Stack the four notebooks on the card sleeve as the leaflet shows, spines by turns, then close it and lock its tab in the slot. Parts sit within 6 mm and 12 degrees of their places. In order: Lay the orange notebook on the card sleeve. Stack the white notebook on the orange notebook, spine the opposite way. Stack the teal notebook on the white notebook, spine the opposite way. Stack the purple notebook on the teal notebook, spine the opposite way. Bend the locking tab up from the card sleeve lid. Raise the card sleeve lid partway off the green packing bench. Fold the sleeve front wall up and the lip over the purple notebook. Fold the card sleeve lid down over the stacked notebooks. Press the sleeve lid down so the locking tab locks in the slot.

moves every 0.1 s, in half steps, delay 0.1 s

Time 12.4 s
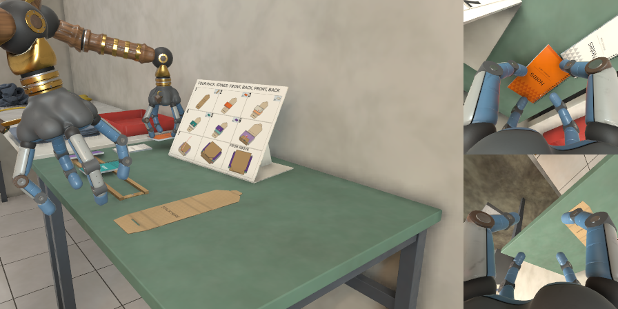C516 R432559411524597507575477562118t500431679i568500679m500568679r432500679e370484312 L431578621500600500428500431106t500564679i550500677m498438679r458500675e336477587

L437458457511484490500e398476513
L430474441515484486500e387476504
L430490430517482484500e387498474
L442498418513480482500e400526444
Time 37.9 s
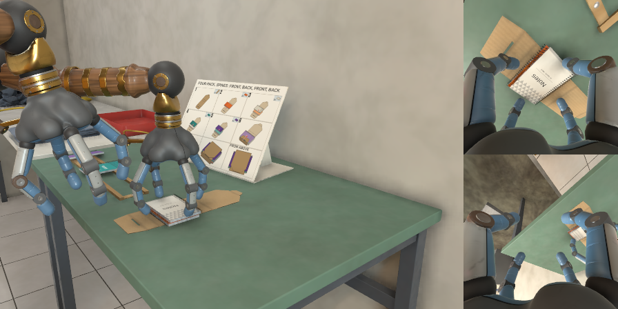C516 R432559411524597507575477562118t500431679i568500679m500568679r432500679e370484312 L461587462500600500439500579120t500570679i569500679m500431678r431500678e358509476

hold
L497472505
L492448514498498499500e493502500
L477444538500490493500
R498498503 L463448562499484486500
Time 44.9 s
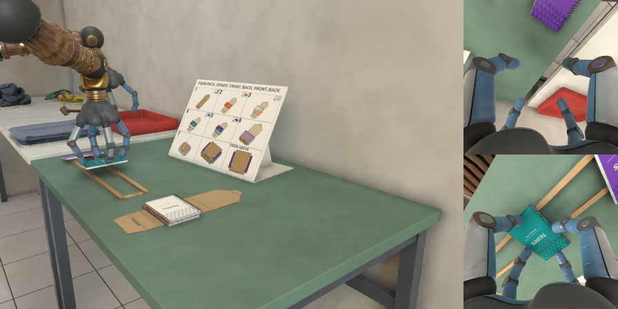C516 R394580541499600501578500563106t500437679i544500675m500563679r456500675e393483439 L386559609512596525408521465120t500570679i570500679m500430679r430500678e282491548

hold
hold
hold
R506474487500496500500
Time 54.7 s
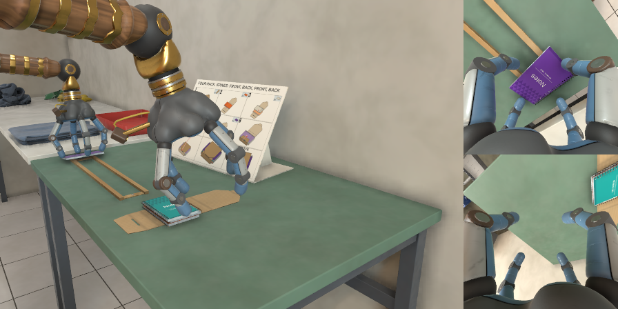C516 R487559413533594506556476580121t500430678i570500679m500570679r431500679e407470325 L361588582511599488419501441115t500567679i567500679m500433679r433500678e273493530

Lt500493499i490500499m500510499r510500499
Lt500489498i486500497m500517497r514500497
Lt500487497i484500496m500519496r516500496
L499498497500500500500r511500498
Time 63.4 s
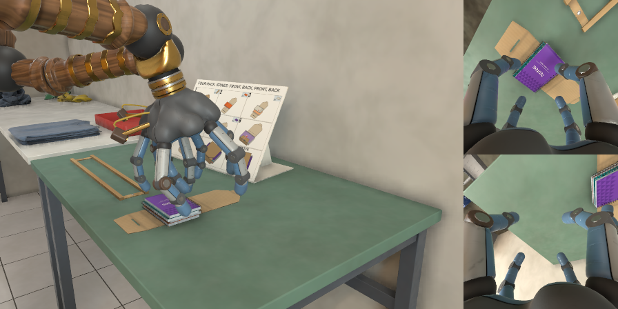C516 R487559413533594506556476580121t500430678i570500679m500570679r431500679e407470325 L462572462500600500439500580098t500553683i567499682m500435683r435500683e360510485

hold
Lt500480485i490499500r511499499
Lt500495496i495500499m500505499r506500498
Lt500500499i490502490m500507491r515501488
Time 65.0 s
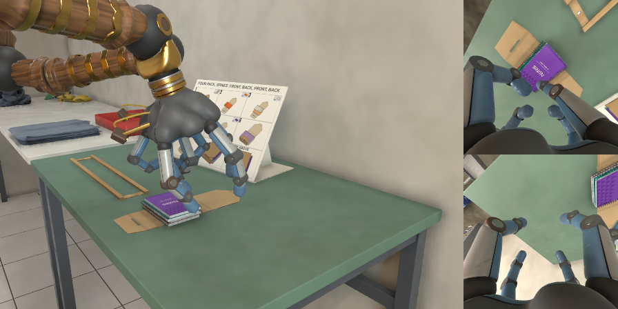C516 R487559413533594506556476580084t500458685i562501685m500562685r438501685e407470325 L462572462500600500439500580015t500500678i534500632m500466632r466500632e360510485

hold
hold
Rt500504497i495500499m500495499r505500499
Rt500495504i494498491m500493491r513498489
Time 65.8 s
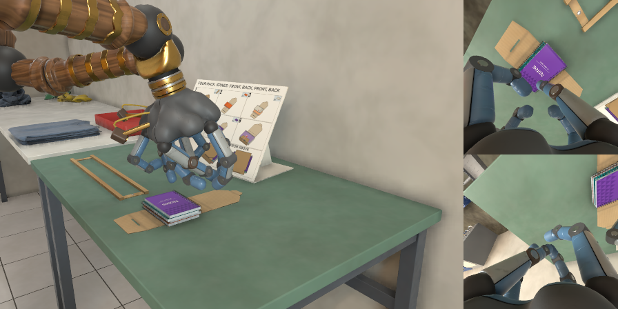C516 R487559413533594506556476580000t500525663i522501660m499535671r479501659e407470325 L462572462500600500439500580015t500500678i534500632m500466632r466500632e360510485

Rt500493503m500504489
Rt500492504i504500496m500503497r495500497
Ri502500496
L508498510500502500500
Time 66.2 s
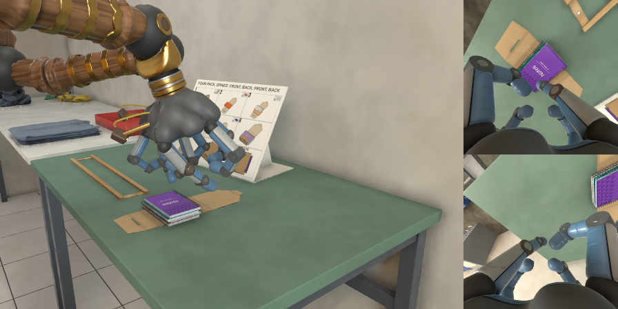C516 R487559413533594506556476580010t500504676i533500635m500534635r467500633e407470325 L462572462500600500439500580015t500500678i534500632m500466632r466500632e360510485

Rm500500499 L525502524500504500500
L532504531500512500500
L532504531499524497500
L529502529499532495500
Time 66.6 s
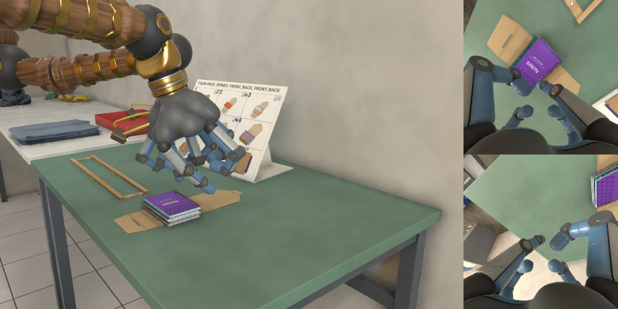C516 R487559413533594506556476579015t500500678i534500632m500534632r466500632e407470325 L467572466500600500443500582015t500500678i534500632m500466632r466500632e364509484

L526502527500534493500
L524502526501532491500
L523502523501532491500
L522504522501534491500
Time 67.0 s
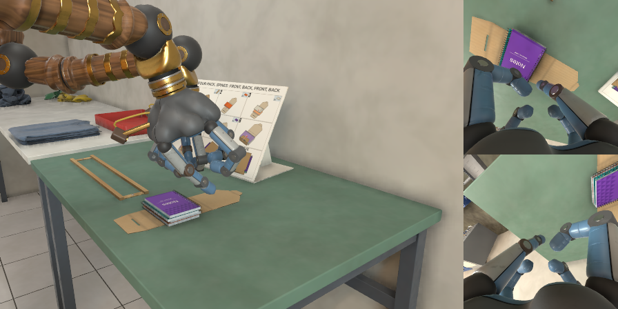C516 R487559413533594506556476580015t500500678i534500632m500534632r466500632e407470325 L474573472504600499466502594015t500500678i534500632m500466632r466500632e367509485

L522504522501534491500e510496499
L522502522502532492500
L523502521504532493500
R496502514 L522502522503532495500
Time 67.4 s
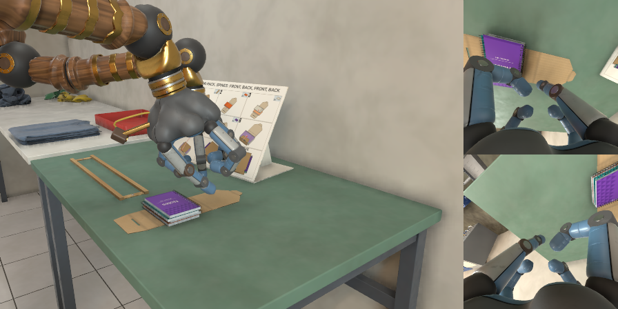C516 R487559413533594506556476579015t500500678i534500632m500534632r466500632e407470325 L479574477509600498492503600015t500500678i534500632m500466632r466500632e368508486

R495510535 L522502522503532495500
R494518557503504502500 L522504522504534498500
R491526576508508502500 L522504522504534500500
R489530587512512503500e508534563 L522504522504532500500
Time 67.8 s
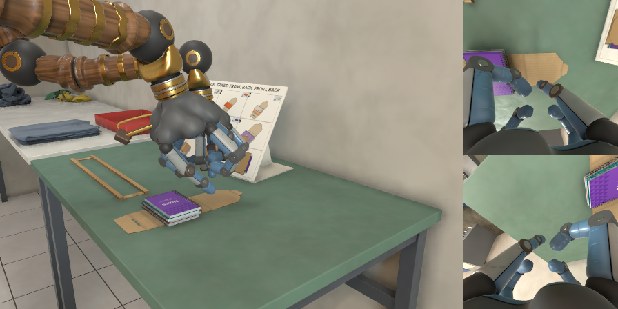C516 R487562420532595507557475578015t500500678i534500632m500534632r466500632e408473330 L485575481511599498518500598015t500500678i534500632m500466632r466500632e372507487

R489530592514514504500e507534565 L523502521504532500500
R489530592514516504500e505534569 L522504522505534503500
R489532592514516504500e501532571 L523504523504534505500
R489534592514514504500e501528571 L523504521503532507500
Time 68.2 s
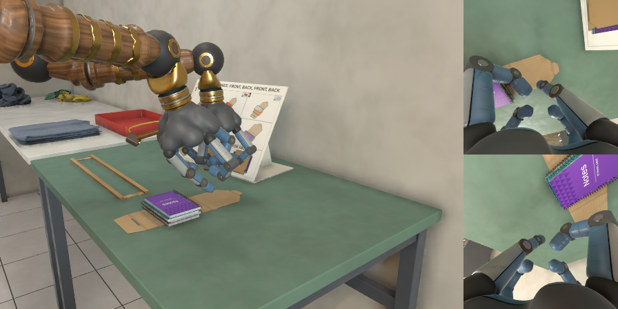C516 R485568437530595512564471571015t500500678i534500632m500534632r466500632e410480345 L490577485510600499540497592015t500500678i534500632m500466632r466500632e379505487

R489534592516514505500e501524571 L523506521503532507500
R491534581514512504500e502518567 L524508522503532507500
R493536566 L526508523503532507500
R501538549503502499500 L528510524501532505500
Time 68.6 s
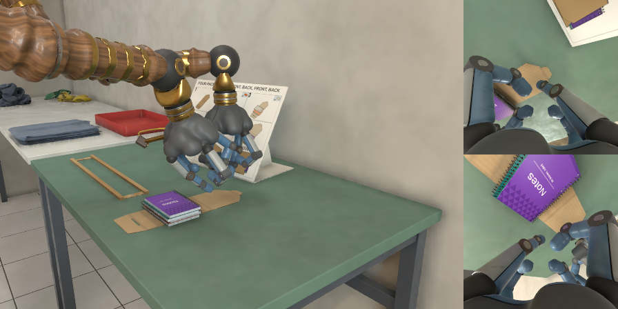C516 R483577460527594520574467558015t500500678i534500632m500534632r466500632e410486360 L496579491503600499565498576015t500500678i534500632m500466632r466500632e389499488

R515540533 L527516525501532503500
R521536520 L523522521502526501500
R514528511 L513528513
R507520504 L506528506
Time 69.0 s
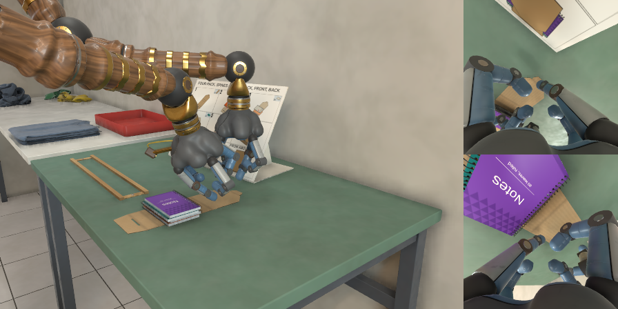C516 R486587468527594520575467557015t500500678i534500632m500534632r466500632e412486372 L502583496499600500581500559015t500500678i534500632m500466632r466500632e399493491

R500514500 L499522502
R498506499 L497516501
L497512498
L498506499
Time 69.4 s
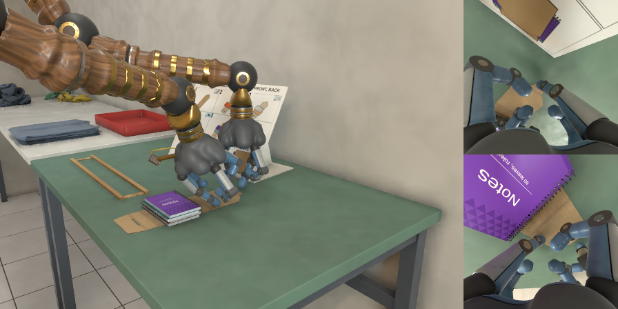C516 R487590469527594520575466557014t500501678i534500632m500534632r466500632e412487374 L503588497499600500581500558015t500500678i534500632m500466632r466500632e402492492

Rt500498501
hold
Rt500498502
Rt500497502
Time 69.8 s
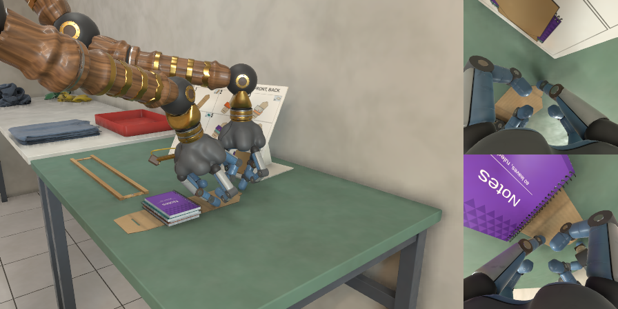C516 R487590469527594521574466557014t500501678i534500632m500534632r466500632e412487374 L503590497500600500581500558015t500500678i534500632m500466632r466500632e402491492

hold
hold
Rt500496502 L497498498
hold
Rt500496502
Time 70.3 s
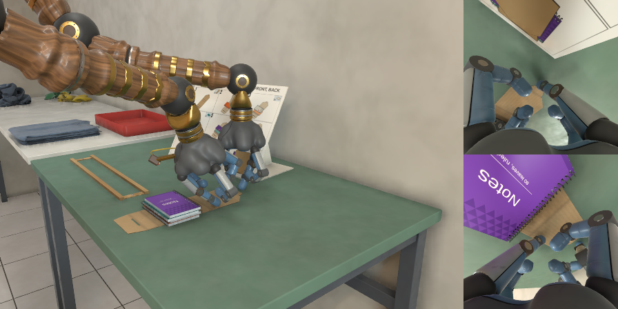C516 R487590469527594521574466557014t500501678i534500632m500534632r466500632e412487374 L503590497500600500581500558015t500500678i534500632m500466632r466500632e402491492

L498498499
Rt500495502
hold
L498500499
L498502499
Rt500497502
L496502500
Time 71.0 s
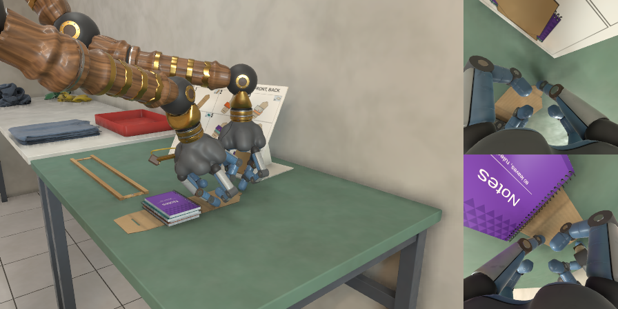C516 R487590469527594521574466557015t500500678i534500632m500534632r466500632e412487374 L503590497500600501581500558014t500500678i534500632m500466632r466500632e402491492

Lt500501501
Rt500496503
Rt500495503
L490502494
Rt500494503 L486502489t500502501
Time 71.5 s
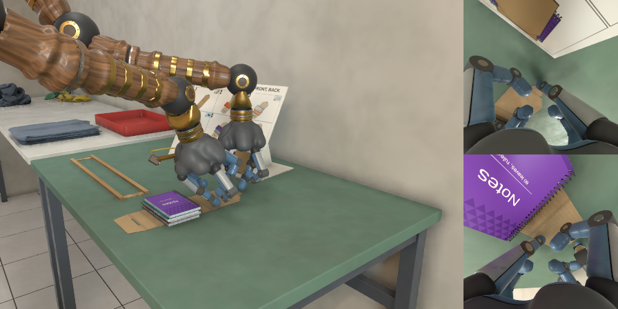C516 R487590469527594521574466557014t500501678i534500632m500534632r466500632e412487374 L503590497500600501581500558013t500499678i534500632m500466632r466500632e402491492

Rt500494503 L484502488500502500500t500502501
L485502491
Rt500493503 L488502493
L490502494499500502500
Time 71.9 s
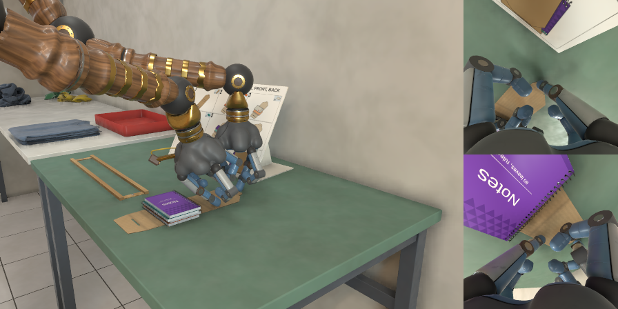C516 R487590469527594521574466557014t500501679i534500632m500534632r466500632e412487374 L501590495500600501582499558015t500501679i534500632m500466632r466500632e399494491

L490502494
L491502495
L491504495t500499500
L493504496
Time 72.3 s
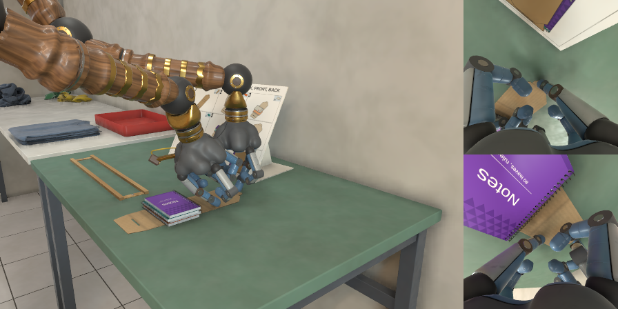C516 R487590469527594521574466557015t500500678i534500632m500534632r466500632e412487374 L500590494500600501582500558017t500502680i534500632m500466632r466500632e398494491

L495502497t500498499
L495498497
L495496497
L495494497t500498499
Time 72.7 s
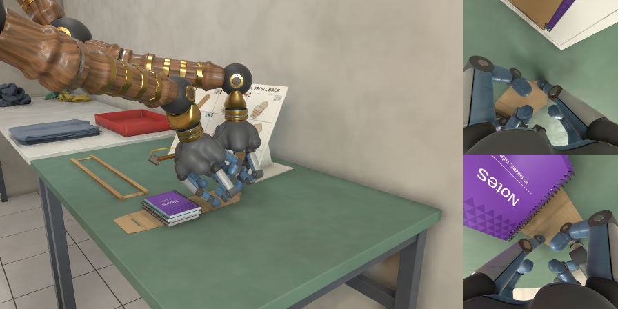C516 R487590469527594521574466557015t500500678i534500632m500534632r466500632e412487374 L500589494500600500582500558018t500503681i534500632m500466632r466500632e398494491

L495490497
L495488497t500496498
L495490497t500496498
L493492496t500496497
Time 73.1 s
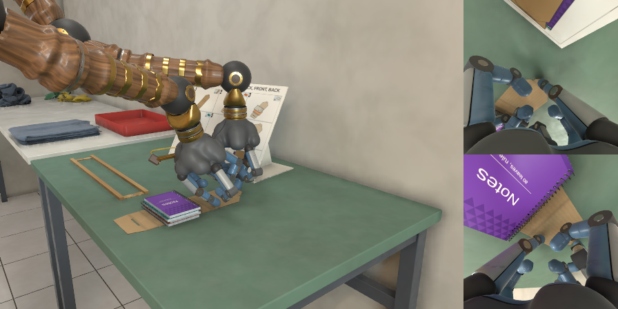C516 R487590469527594521574466557015t500500679i534500632m500534632r466500632e412487374 L499588493500600500582500558017t500502680i534500632m500466632r466500632e397495491

L495490497t500498499
L493492496
L490494497t500500501
L492496498
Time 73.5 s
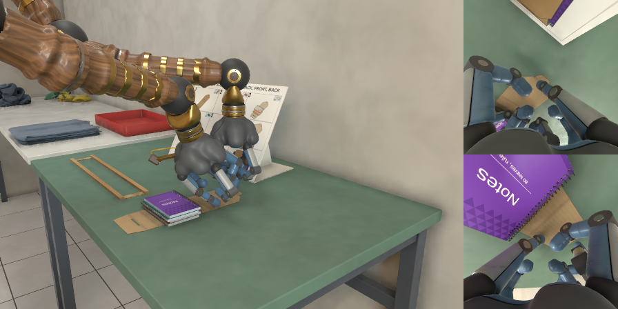C516 R487590469527594521574466557015t500500679i534500632m500534632r466500632e412487374 L498587492500600500582500558014t500499679i534500632m500466632r466500632e395496490

L502492501
Rt500495503 L508490507
L513494510t500501500
L513500513
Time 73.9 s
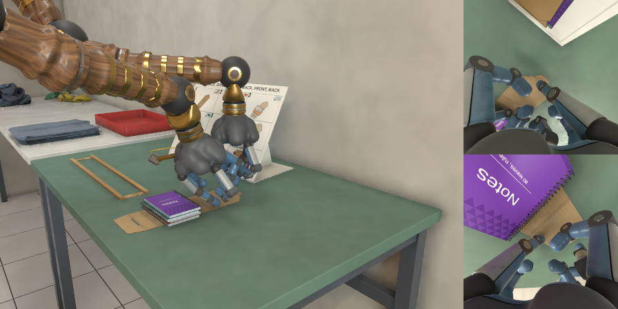C516 R487590469527594521574466557015t500500679i534500632m500534632r466500632e412487374 L499585493500600500582500558015t500500679i534500632m500466632r466500632e396496490

L513506513t500500499
L511510509
Rt500494503 L502514504
L498512499
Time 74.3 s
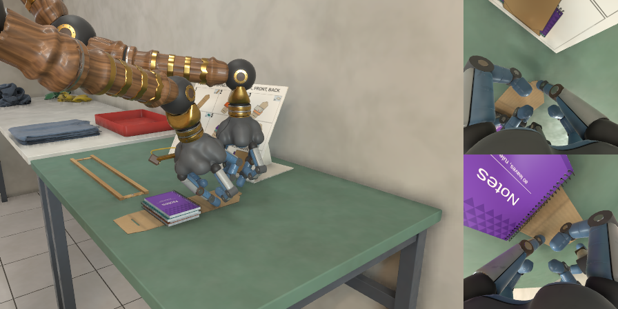C516 R487590469527594521574466557015t500500679i534500632m500534632r466500632e412487374 L502588495499600500582501558015t500500678i534500632m500466632r466500632e400493492

L493502496e502498492
L486494492e495504490
L485492491e492504493
L486494492
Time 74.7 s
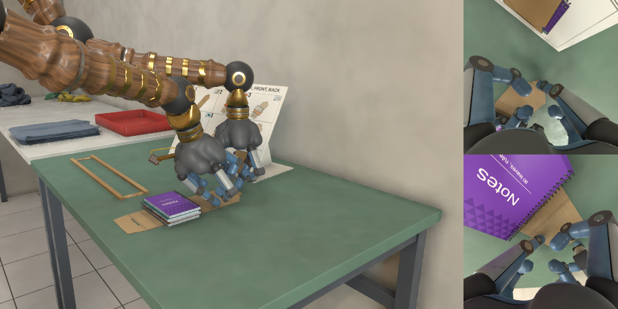C516 R487590469527594521574466557015t500500679i534500632m500534632r466500632e412487374 L501588494500600500582500558015t500500678i534500632m500466632r466500632e399494491

L486496492498500503500
L487498490493500508500
L489500491490500513500
L489502491489500514500
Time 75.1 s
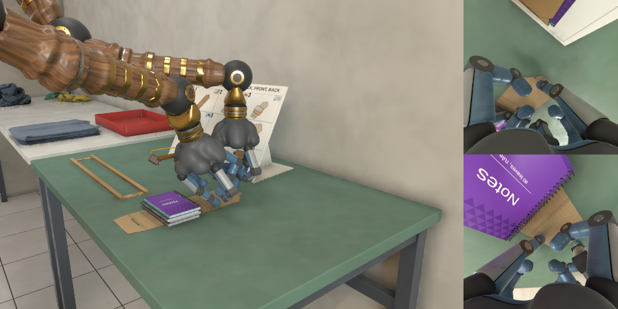C516 R487590469527594521574466557015t500500679i534500632m500534632r466500632e412487374 L498588492496600497582505558015t500500678i534500632m500466632r466500632e398494490

L490504494490500513500
L491506495491500511500
L491506495
L492506498499500502500
